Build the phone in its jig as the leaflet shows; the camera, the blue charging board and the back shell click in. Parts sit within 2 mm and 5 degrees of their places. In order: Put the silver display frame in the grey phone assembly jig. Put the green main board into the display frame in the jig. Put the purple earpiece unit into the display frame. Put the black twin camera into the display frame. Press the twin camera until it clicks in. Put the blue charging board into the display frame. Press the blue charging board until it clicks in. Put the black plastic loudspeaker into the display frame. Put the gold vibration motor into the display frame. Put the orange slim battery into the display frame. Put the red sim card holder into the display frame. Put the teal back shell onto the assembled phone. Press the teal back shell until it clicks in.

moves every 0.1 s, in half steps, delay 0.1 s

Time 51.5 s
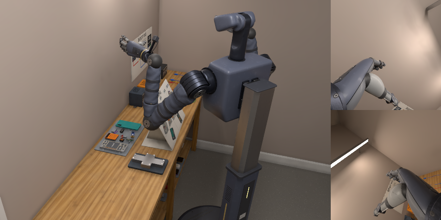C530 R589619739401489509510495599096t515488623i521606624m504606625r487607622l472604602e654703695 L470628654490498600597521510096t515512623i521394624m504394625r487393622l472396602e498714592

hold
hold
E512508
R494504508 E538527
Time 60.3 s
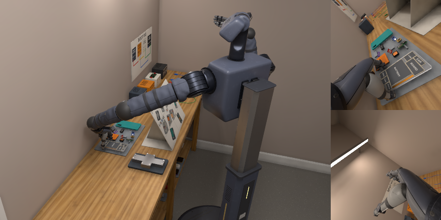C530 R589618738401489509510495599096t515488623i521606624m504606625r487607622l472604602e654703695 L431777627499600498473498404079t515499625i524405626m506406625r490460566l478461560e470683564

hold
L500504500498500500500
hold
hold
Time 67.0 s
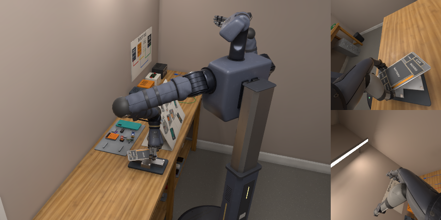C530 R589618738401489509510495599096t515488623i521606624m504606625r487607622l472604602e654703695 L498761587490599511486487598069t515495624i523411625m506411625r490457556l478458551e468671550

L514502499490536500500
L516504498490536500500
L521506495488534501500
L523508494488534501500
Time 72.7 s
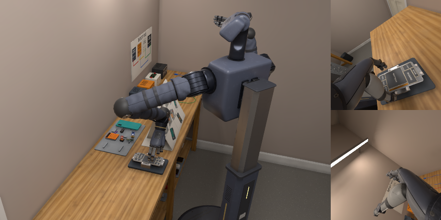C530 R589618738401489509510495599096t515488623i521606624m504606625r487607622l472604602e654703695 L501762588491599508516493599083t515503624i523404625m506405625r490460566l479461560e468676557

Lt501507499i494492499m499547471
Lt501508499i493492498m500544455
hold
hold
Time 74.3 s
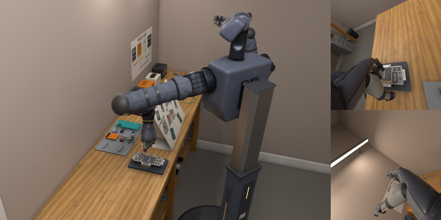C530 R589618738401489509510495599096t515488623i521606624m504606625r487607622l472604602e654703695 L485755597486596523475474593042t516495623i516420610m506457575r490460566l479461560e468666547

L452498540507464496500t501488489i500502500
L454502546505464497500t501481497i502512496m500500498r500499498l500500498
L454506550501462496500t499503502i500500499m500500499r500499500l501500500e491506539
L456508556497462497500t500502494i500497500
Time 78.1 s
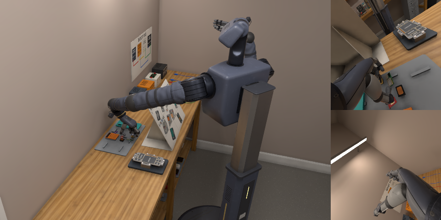C530 R589624738401489509510495599096t515488623i521606624m504606625r487607622l472604602e654709695 L464775643498599489402500519032t516485608i516421609m506457574r490459566l478461560e476691598

R500500498
hold
hold
L502510501500500498500
L505518503499500496500
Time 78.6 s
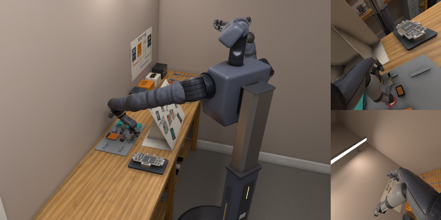C530 R589624738401489509510495599096t515488623i521606624m504606625r487607622l472604602e654709695 L464775643498599489402501519032t516485608i516421609m506457574r490459566l478461560e477692599

L505522503501502496500
L502522501501502496500
L502518500
L502512500
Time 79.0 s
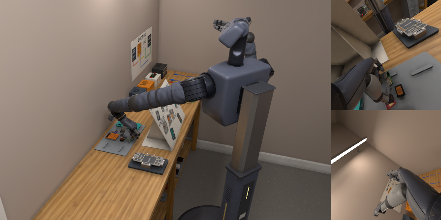C530 R589624738401489509510495599096t515488623i521606624m504606625r487607622l472604602e654709695 L465780643502599489402504520032t516485608i516421609m506457574r490459566l478461560e481695605

hold
hold
Lt500497499i500504499
Lt500495499i500505499
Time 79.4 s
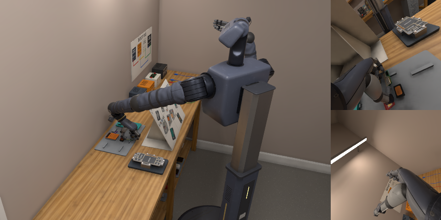C530 R589624738401489509510495599096t515488623i521606624m504606625r487607622l472604602e654709695 L465781643502599489402504520031t516485608i516421609m506457574r490459566l478461560e481695605

hold
Lt501495499i501505499
Li501505500
Lt500497500i500505500
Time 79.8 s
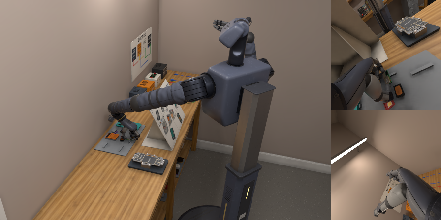C530 R589624738401489509510495599096t515488623i521606624m504606625r487607622l472604602e654709695 L465781643502599489402504520023t517479606i517427608m506457574r490459566l478461560e481695605

Lt499501500i500501500
Lt499498499i500503498m500500497r500500497l501499498
Lt500498499
Lt501496499i501504499m500500497l501500497
Lm501500497r500500497l500500498
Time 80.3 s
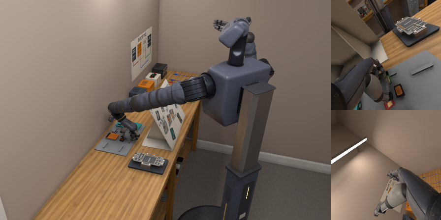C530 R589624738401489509510495599096t515488623i521606624m504606625r487607622l472604602e654709695 L465781643502599489402504520022t516479606i517428607m506457572r490459564l479460558e481695605

Lm501500497l500500498
Lm500500497r500500497l500500498
Lm500500497r500500497l500499498
L500498498
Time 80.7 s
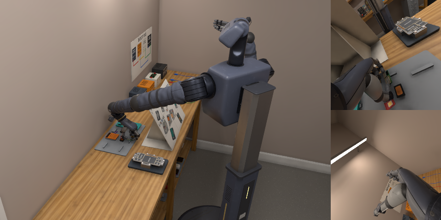C530 R589624738401489509510495599096t515488623i521606624m504606625r487607622l472604602e654709695 L465781643501599489402504520022t517479606i517428608m506457568r490460561l479460555e481695605

L500494498i500505499m500500497r500499498l500499498
L500488500
L500480500t500499500i500503499m500499499r499499499
L500466500i500502499m500499501r499499500
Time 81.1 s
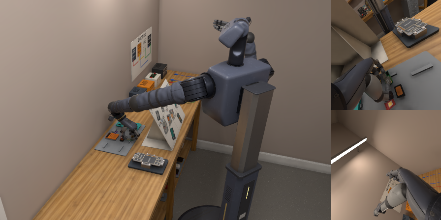C530 R589624738401489509510495599096t515488623i521606624m504606625r487607622l472604602e654709695 L465779643501599489402504520021t517479606i517429608m506456565r491459558l479459553e479694602

L501456498500502500500r500500501l500500501
L505456488504512499500m500500502
L509462479510524498500r500500502
L511470469513532495500
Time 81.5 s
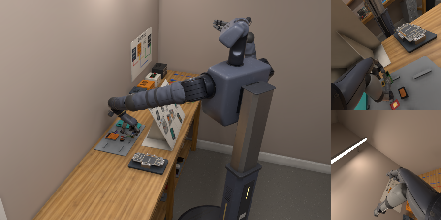C530 R589624738401489509510495599096t515488623i521606624m504606625r487607622l472604602e654709695 L465770642501600491404503526021t517479607i517429608m506456567r490459559l478459554e473688593

L516482463513534495500
L517492461513534493500
L517496461511536493500t499498499i500503499r500500499
L515498461511536493500m500500499
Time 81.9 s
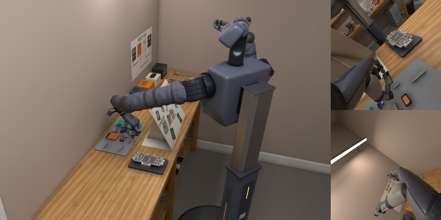C530 R589624738401489509510495599096t515488623i521606624m504606625r487607622l472604602e654709695 L469767634504600500413503550021t517479607i517429608m506456567r490458560l478459554e469685583

L515500461510536491500t500497499i501504499r500500498l501500499
L517500459510536489500i501505499
L517500459510536489500t500496499m500500499
L515500461510534489500m500500498r500499499
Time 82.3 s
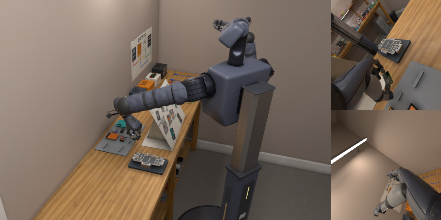C530 R589624738401489509510495599096t515488623i521606624m504606625r487607622l472604602e654709695 L472767626511599506430503572021t517478607i517429608m506456567r490458559l479459553e468684576

L516500463508534490500l500499499
L515500461507536488500r500499499
L515500461507536486500t500497499
L513500462505534486500t500496499
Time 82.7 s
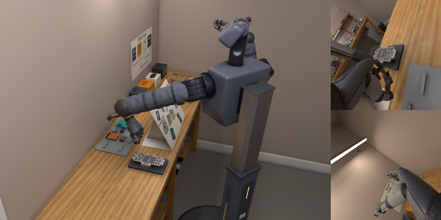C530 R589624738401489509510495599096t515488623i521606624m504606625r487607622l472604602e654709695 L476767618521597509452503588021t517478607i517429608m506456565r490457558l478458552e467683570

L513502462505534486500
L516502463505536486500
L516500463503536487500t499498499i500504498
L516500463501536487500t500497499m500500501r500501501l500501501
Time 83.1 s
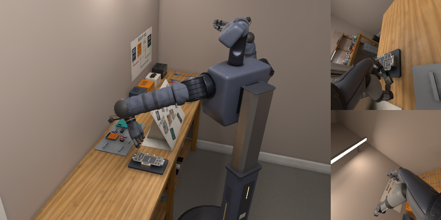C530 R589624738401489509510495599096t515488623i521606624m504606625r487607622l472604602e654709695 L480767610533594505477503597021t517478607i517429608m506456565r490457558l478458552e467682566

L516500463501534487500
L514502466501534487500t500496499i501505498
L516502465501536485500r500499499
L516504465499536486500m500500499l500499499
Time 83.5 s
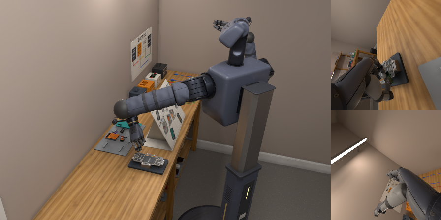C530 R589624738401489509510495599096t515488623i521606624m504606625r487607622l472604602e654709695 L483767602542591496503503600021t517478607i517429608m506456566r490458559l478459553e467681563

L514506466497534486500t499498499i500504499l501500500
L512512472497528488500i500503499m500500501r500501501
L510518481498520492500l501501501
L506512490t500498499m500500502r500501502l500500501
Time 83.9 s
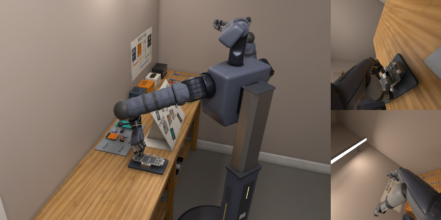C530 R589624738401489509510495599096t515488623i521606624m504606625r487607622l472604602e654709695 L487769595548586485526503597021t517478607i517429608m506456565r490458558l479459553e468682562

L501504498m500500502l500500501
L500500500500500500500
L500500500
hold
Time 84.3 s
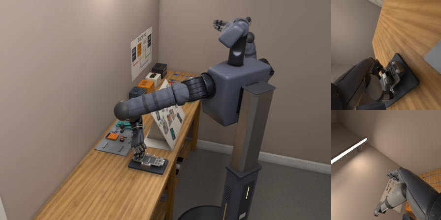C530 R589624738401489509510495599096t515488623i521606624m504606625r487607622l472604602e654709695 L487770594549586483528503596021t517478607i517429608m506456568r490459560l479459554e468683562

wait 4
L500500500502504501500
L498500500505506505500
L498500500507506504500
L496502499507506504500
L498502499507506504500
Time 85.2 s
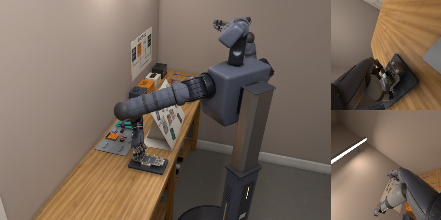C530 R589624738401489509510495599096t515488623i521606624m504606625r487607622l472604602e654709695 L486770594546588485532500595021t517478607i517429608m506456568r490459560l479459554e468682561

L498500500507504504500
hold
hold
hold
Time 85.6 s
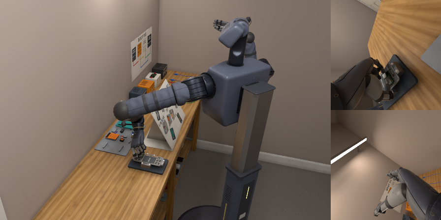C530 R589624738401489509510495599096t515488623i521606624m504606625r487607622l472604602e654709695 L486770594543589487534497594021t517478607i517429608m506456568r490459560l479459554e468681560

L498504500
L498506500
hold
L500504500
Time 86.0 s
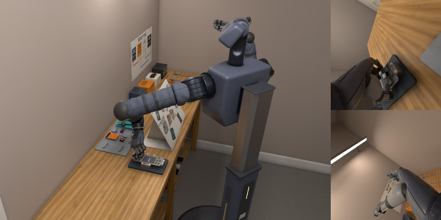C530 R589624738401489509510495599096t515488623i521606624m504606625r487607622l472604602e654709695 L486771594543589487534497594021t517478607i517429608m506456568r490459560l479459554e468681560

L498504500
hold
L498504500
Li500503499l500500501
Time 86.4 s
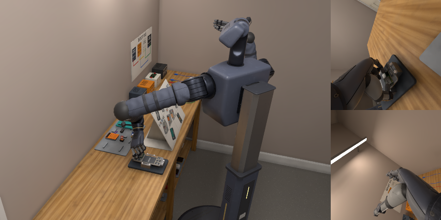C530 R590624738401489509510495599096t515488623i521606624m504606625r487607622l472604602e654709695 L486771594543589487535497594021t516478607i517429608m506456568r490459560l479459554e468682560

L498504499t500499500i500501500l500500501
Lt500501500i500499500l500500499
Lt500503500i500498500l500500499
Lt500504500i500496500
L500502500t500505500i499495500
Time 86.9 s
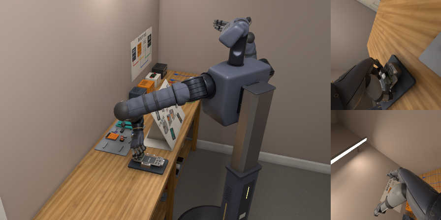C530 R589624738401489509510495599096t515488623i521606624m504606625r487607622l472604602e654709695 L485772594543589487534497594024t516480607i517427608m506456568r490459560l478460554e468682560

Lm500500503r500500502l501501502
Lm500501505l501502503
Li500499500
Lm500500503r500500502l500501502
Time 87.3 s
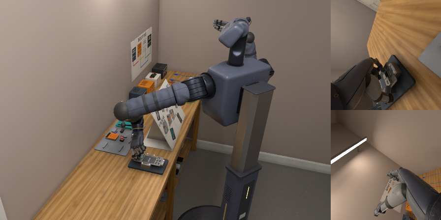C530 R589624738401489509510495599096t515488623i521606624m504606625r487607622l472604602e654709695 L485772594543589487534497594029t516484607i516423608m506457571r490459562l479461556e468682560

Lm500500502l500500502
Lr500500502
Lr499500502l500500502
L500498500t499503504i499496505
L500486498t500508511i499488516e498490499
L499474494t500516517i499484517r500501501e496480491
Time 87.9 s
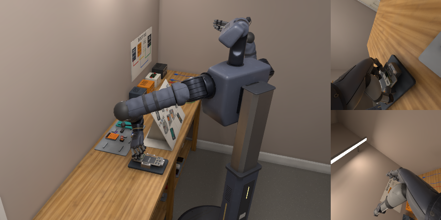C530 R589624738401489509510495599096t515488623i521606624m504606625r487607622l472604602e654709695 L485772594543589487534497594032t515485609i515420611m506457574r490459565l478462559e468681560

L494460483500488500500t500515513
L488454466500476500500t501510507i501488503
L481456449500468500500t500505501i501495500r500500501
L474464436500464500500i500498500
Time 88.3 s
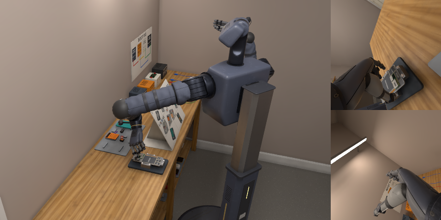C530 R589624738401489509510495599096t515488623i521606624m504606625r487607622l472604602e654709695 L483763590544589492524497597057t516502624i515403626m506457574r490460566l478462559e467674551

L473468432500462500500t499502500
L473468432500462500500
L473468432500464500500
L473470432500464498500
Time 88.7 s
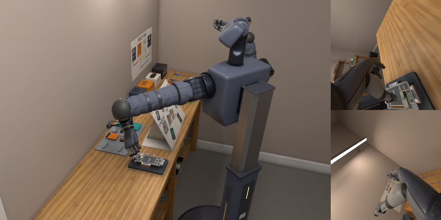C530 R589624738401489509510495599096t515488623i521606624m504606625r487607622l472604602e654709695 L478756576544589505496497600059t515504624i515403626m506457574r490460566l478462559e471664535

L477472440500468498500
L482478451500474500500
L489488470500484500500
R500500502
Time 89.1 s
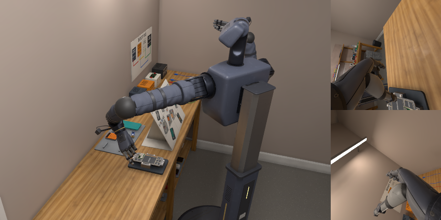C530 R589624738401489509510495599096t515488623i521606624m504606625r487607622l472604602e654709695 L473751564543589515474497597059t515504625i515403626m506457574r490460566l478462559e476658527

hold
L500500502
hold
L501500504500498502500
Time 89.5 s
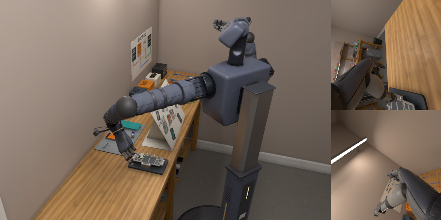C530 R589624738401489509510495599096t515488623i521606624m504606625r487607622l472604602e654709695 L473750564543589515473497596059t515504625i515403626m506457574r490460566l478462559e476658527

L504504516504494501500
L508510533510488500500
L510514551514482499500
L513516569516474500500
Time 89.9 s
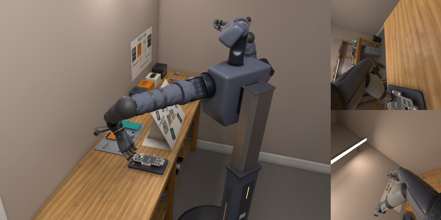C530 R589624738401489509510495599096t515488623i521606624m504606625r487607622l472604602e654709695 L474752569541588522467492594059t515504625i515403626m506457574r490460566l478462559e475659528

L514518585520466499500
L514516601524456496500
L512510617525448494500
L509504630525442494500
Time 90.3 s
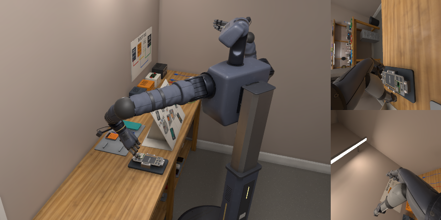C530 R589624738401489509510495599096t515488623i521606624m504606625r487607622l472604602e654709695 L477755589533583545442480579059t515504625i515403626m506457574r490460566l478462559e472662532

L501498642524434490500e485516532
L492492648523426486500e484514537
L481486651520418481500e485518541
L470482647517412475500e487520540
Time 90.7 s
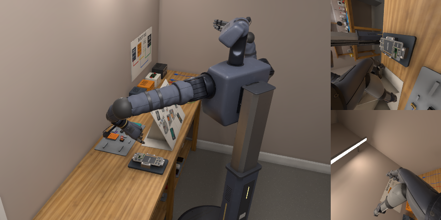C530 R589624738401489509510495599096t515488623i521606624m504606625r487607622l472604602e654709695 L475754621510571569410476537059t515504625i515403626m506457574r490460566l478462559e469666540

L458480640512408472500e488518542
L445480631509406467500e488514544
L437486616505404462500e489516548
L432494601500402459500e490516552
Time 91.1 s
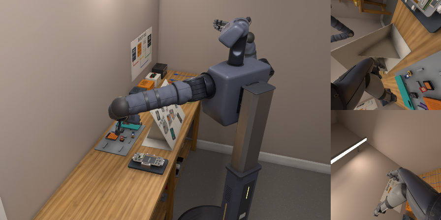C530 R589624738401489509510495599096t515488623i521606624m504606625r487607622l472604602e654709695 L464750650477568570404497471059t515504625i515403626m506457574r490460566l478462559e467670551

L431502582498402457500e493514547
L437510563493406454500
L443520545491408453500
L452528530487410456500
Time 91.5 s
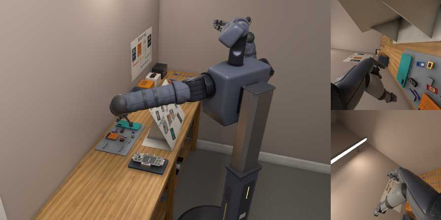C530 R589624738401489509510495599096t515488623i521606624m504606625r487607622l472604602e654709695 L450752665461581543449520416059t515504625i515403626m506457574r490460566l478462559e465673562

L464534515485414456500
L477534506484420459500e501512545
L490536494482426461500e502510541
L501534487479434466500e503506536
